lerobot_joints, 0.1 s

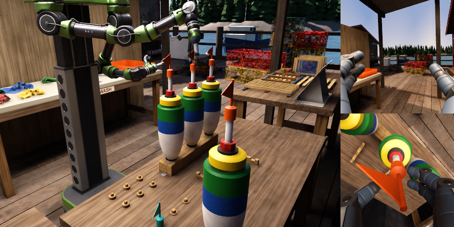R joints -36 74 41 -36 -101 -114, 697 154 537, -2 6 -100, -75 66 6, 31, tips 0 -24 145, 12 25 147, -12 24 146. L joints 0 -42 135 -102 -74 161, 176 441 470, -39 84 38, 88 46 -12, 108, tips 0 63 145, 12 -62 147, -12 -62 146. Torso joints 677. Base. Camera 1424 -938 726, -59 73 -34, 78 63 -1
{"right_j1.pos": -35.7, "right_j2.pos": 74.3, "right_j3.pos": 40.7, "right_j4.pos": -36.3, "right_j5.pos": -101.4, "right_j6.pos": -113.9, "right_grip.pos": 25, "right_thumb_x.pos": 0.0, "right_thumb_y.pos": -24.0, "right_thumb_z.pos": 145.2, "right_index_x.pos": 11.5, "right_index_y.pos": 24.6, "right_index_z.pos": 147.0, "right_middle_x.pos": -11.5, "right_middle_y.pos": 23.5, "right_middle_z.pos": 146.2, "left_j1.pos": -0.4, "left_j2.pos": -42.3, "left_j3.pos": 134.9, "left_j4.pos": -102.2, "left_j5.pos": -74.4, "left_j6.pos": 160.6, "left_grip.pos": 85, "left_thumb_x.pos": 0.0, "left_thumb_y.pos": 63.2, "left_thumb_z.pos": 145.2, "left_index_x.pos": 11.5, "left_index_y.pos": -61.7, "left_index_z.pos": 146.5, "left_middle_x.pos": -11.5, "left_middle_y.pos": -61.6, "left_middle_z.pos": 146.4, "t1.pos": 677.2, "forward.pos": 0.0, "left.pos": 0.0, "turn_left.pos": 0.0}

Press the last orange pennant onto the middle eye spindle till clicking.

{"right_j1.pos": -35.7, "right_j2.pos": 79.9, "right_j3.pos": 37.6, "right_j4.pos": -36.6, "right_j5.pos": -103.4, "right_j6.pos": -115.4, "right_grip.pos": 30, "right_thumb_x.pos": 0.0, "right_thumb_y.pos": -30.7, "right_thumb_z.pos": 145.2, "right_index_x.pos": 11.5, "right_index_y.pos": 30.6, "right_index_z.pos": 146.0, "right_middle_x.pos": -11.5, "right_middle_y.pos": 30.2, "right_middle_z.pos": 146.2, "left_j1.pos": -0.4, "left_j2.pos": -42.3, "left_j3.pos": 134.9, "left_j4.pos": -102.2, "left_j5.pos": -74.5, "left_j6.pos": 160.6, "left_grip.pos": 86, "left_thumb_x.pos": 0.0, "left_thumb_y.pos": 63.9, "left_thumb_z.pos": 145.1, "left_index_x.pos": 11.5, "left_index_y.pos": -61.9, "left_index_z.pos": 146.4, "left_middle_x.pos": -11.5, "left_middle_y.pos": -62.4, "left_middle_z.pos": 146.3, "t1.pos": 677.1, "forward.pos": -0.1, "left.pos": 0.0, "turn_left.pos": 0.0}
